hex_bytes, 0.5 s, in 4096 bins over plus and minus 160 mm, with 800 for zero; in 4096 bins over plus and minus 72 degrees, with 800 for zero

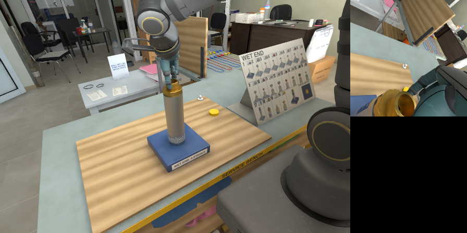R -25 219 505, 0 100 -1, 28 1 96, 18, tips 13 19 104, 13 63 105, 6 37 53. Base. Camera 1273, -4 56 83, 100 7 0

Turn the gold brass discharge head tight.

8057FD805804804C2AF318008008008007EC7F380080C7F2800800800
